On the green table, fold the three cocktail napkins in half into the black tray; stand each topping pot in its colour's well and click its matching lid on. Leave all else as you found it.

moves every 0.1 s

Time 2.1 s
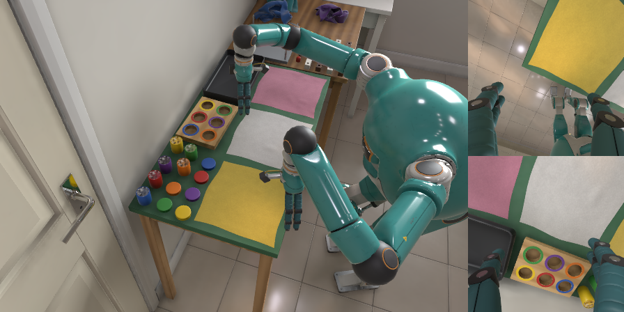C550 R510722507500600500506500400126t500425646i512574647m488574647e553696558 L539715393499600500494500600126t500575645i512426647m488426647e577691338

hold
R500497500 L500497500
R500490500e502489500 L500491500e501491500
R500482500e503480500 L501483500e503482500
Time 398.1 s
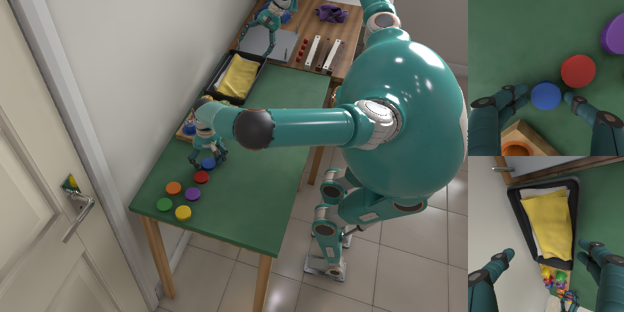C550 R522719580451586484582538457100t500441646i512558647m488557647e621658613 L481748454500600500410500457055t500537645i512465646m488464646e513653398

Lt500495500i500505500m500505500
Lt500495500i500505500m500505500
Lt500495500i500505500m500505500
Lt500495500i500505500m500505500
Lt500495500i500505500m500505500
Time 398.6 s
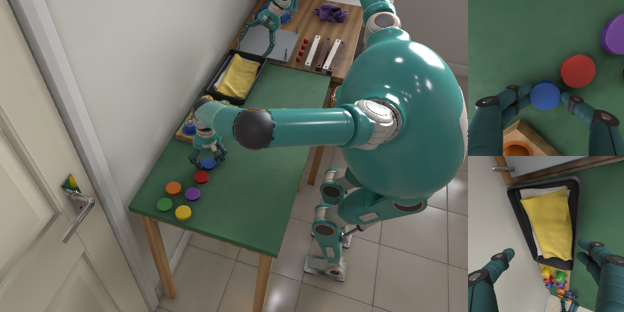C550 R522719580451586484582538457100t500441646i512558647m488557647e621657613 L481748454500600500410500457045t500531645i512470647m488469647e513653398

Lt500499500i500501500m500505500
Lm500501500
Lt500488497i500509498m500508498
Lt500474491i500519494m500518495
Lt500466485i500527491m500526491
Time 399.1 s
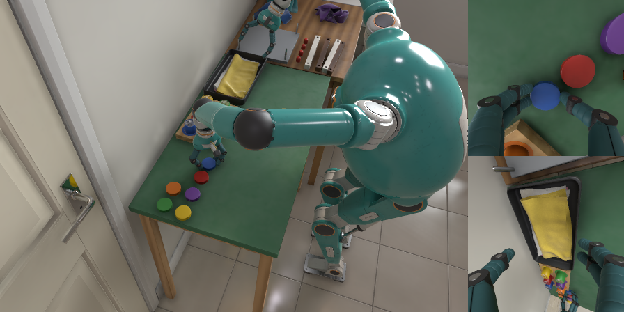C550 R522719580451586484582538457100t500441646i512558647m488557647e621657613 L481748454500600500410500457040t500529645i512473646m488471646e513653398

L499499500
L500493500t500468486i500527491m500527491
L500486500
L499480501
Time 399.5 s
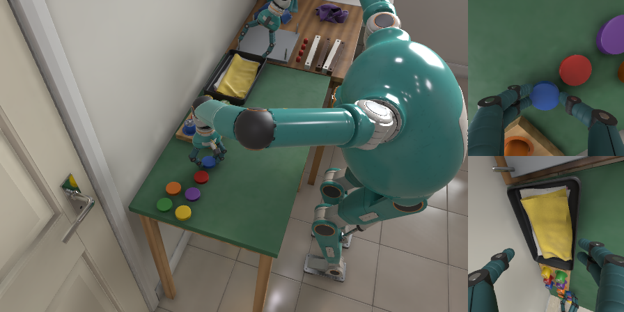C550 R522719580451586484582538457100t500441646i512558647m488557647e621657613 L481745454500600500410500457038t500527644i512473646m488471646e514652397

L498476503
L495472508
L493471513
L491474519
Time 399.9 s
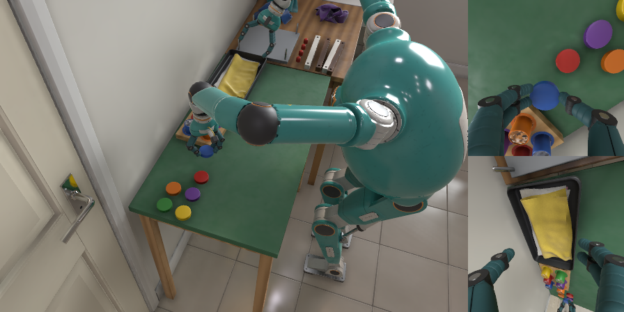C550 R522719580451586484582538457100t500441646i512558647m488557647e621657613 L479733457500600500410500457038t500527644i512473646m488471646e515648398

L489480522
L487488525
L486494528e493499529
L485498531
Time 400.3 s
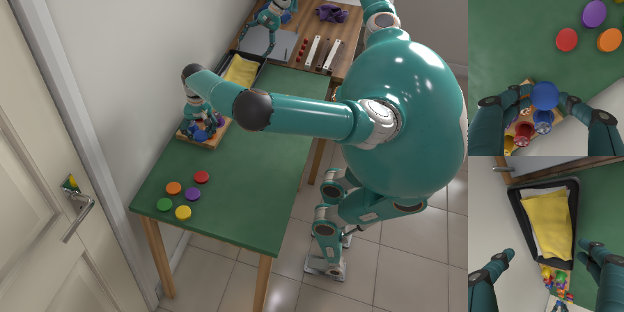C550 R522719580451586484582538457100t500441646i512558647m488557647e621657613 L474727468501600500410501457038t500527644i512473646m488471646e513647408

L484498533
L485500531
L485500528
L488503524
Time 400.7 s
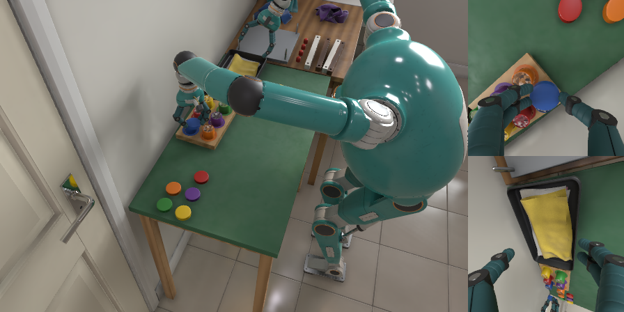C550 R522719580451586484582538457100t500441646i512558647m488557647e621657613 L467727482501600500410501457038t500527644i512473646m488471646e510650423

L490507521
L492511516
L494512512
L497509507
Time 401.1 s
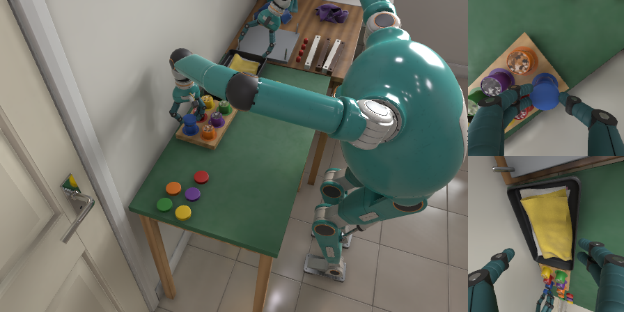C550 R522719580451586484582538457100t500441646i512558647m488557647e621657613 L464731489501600500410500457038t500527644i512473646m488471646e509656432

hold
hold
hold
hold
L500501500501500499500
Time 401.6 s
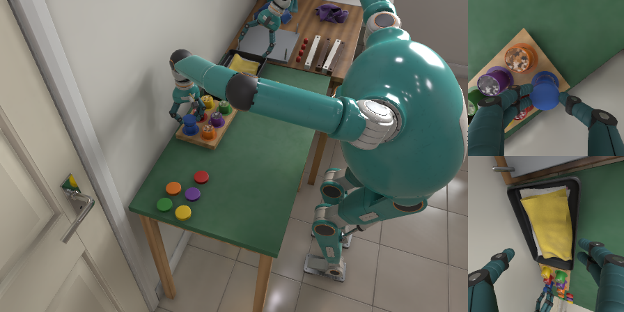C550 R522719580451586484582538457100t500441646i512558647m488557647e621657613 L464731490500600500410500457038t500527644i512473646m488471646e509656433

L500502500503500499500
L500504499502500499500
L500505500
L500505500
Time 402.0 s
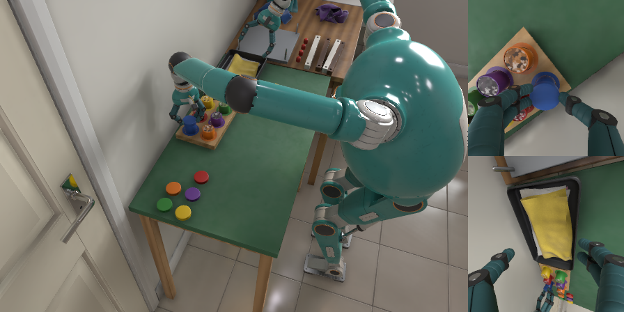C550 R522719580451586484582538457100t500441646i512558647m488557647e621657613 L464733490502600502410503457038t500527644i512473646m488471646e508657432

L500505500
L500505500
L500505500
L500504500
